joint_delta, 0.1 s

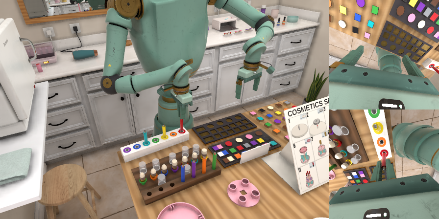R joints 14 30 -46 120 79 -132 22, 292 -156 133, 0 0 -100, -99 17 0, 12. L joints 52 39 -75 108 92 -107 100, 377 162 171, -1 0 -100, 0 -100 0, 110. Torso joints 483. Base. Camera 951 -650 713, -71 44 -55, 56 83 -6

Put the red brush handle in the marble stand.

R494498500488479520480488 B500500500
